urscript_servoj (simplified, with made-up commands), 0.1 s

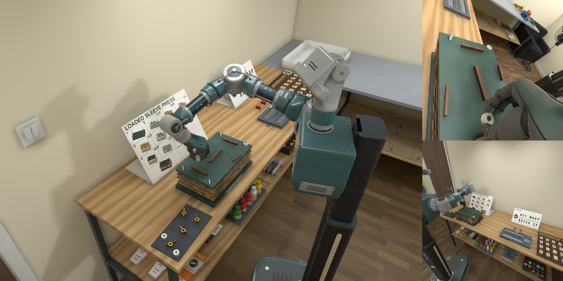R joints 102 21 -116 81 -61 105 23, 491 -102 173, 0 0 -100, -85 -52 0, 13, tips 14 31 125, 24 60 125, 6 58 126, -10 43 56, -22 42 51. Torso joints 709. Base. Camera 176 882 1062, 20 -76 -61, -97 -25 0
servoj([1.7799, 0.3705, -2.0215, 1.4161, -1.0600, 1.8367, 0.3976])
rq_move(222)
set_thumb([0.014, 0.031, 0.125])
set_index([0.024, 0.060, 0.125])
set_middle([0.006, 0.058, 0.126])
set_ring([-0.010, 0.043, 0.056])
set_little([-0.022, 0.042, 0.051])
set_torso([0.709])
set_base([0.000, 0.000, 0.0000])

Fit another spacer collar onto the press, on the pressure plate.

servoj([1.8117, 0.4564, -2.0460, 1.5285, -1.1643, 1.8477, 0.2538])
rq_move(254)
set_thumb([0.016, 0.046, 0.121])
set_index([0.022, 0.052, 0.123])
set_middle([0.006, 0.051, 0.123])
set_ring([-0.010, 0.043, 0.055])
set_little([-0.021, 0.042, 0.051])
set_base([0.000, 0.000, -0.0004])
